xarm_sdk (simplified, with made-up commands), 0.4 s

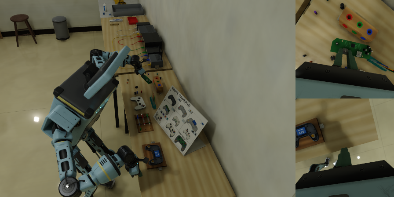R 513 -215 123, 31 17 -93, 49 -87 0, 0. L 157 677 124, 24 32 -92, 81 -59 0, 15. Base. Camera 834 -958 1364, -28 72 -64, 93 38 2
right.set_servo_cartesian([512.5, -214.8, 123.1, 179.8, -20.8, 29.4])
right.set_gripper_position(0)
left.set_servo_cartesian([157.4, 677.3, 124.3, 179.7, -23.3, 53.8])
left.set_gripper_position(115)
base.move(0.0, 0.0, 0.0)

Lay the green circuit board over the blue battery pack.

right.set_servo_cartesian([512.3, -214.9, 123.4, 179.8, -20.8, 29.4])
left.set_servo_cartesian([177.1, 631.1, 208.2, 179.6, -22.8, 52.0])
left.set_gripper_position(74)
base.move(-0.1, 0.1, 0.0)
